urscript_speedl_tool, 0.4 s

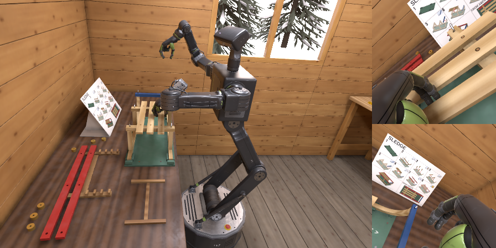R -102 353 1569, 0 100 0, -100 0 8, 34, tips 15 22 125, 24 71 126, 6 72 126, -10 40 66, -22 39 60. L -107 629 1240, -2 100 -1, 99 2 10, 38, tips 15 -20 125, 24 -74 126, 6 -71 124, -10 -43 56, -22 -42 51. Base. Camera 831, 4 48 87, 100 -7 0

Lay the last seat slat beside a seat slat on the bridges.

speedl(in_tool([0.000, 0.002, 0.001, 0.00, 0.00, 0.00]), a=5) # right
rq_move(163) # right
set_thumb([0.000, 0.000, 0.000]) # right
set_index([0.000, 0.000, 0.000]) # right
set_middle([0.000, 0.000, 0.000]) # right
set_ring([0.000, 0.000, 0.000]) # right
set_little([0.000, 0.000, 0.000]) # right
speedl(in_tool([-0.001, -0.001, -0.061, 0.00, 0.00, 0.00]), a=5) # left
rq_move(145) # left
set_thumb([0.000, 0.000, 0.000]) # left
set_index([0.000, 0.000, 0.000]) # left
set_middle([0.000, -0.004, 0.001]) # left
set_ring([0.000, 0.000, 0.000]) # left
set_little([0.000, 0.000, 0.000]) # left
set_base([0.000, 0.000, 0.000])
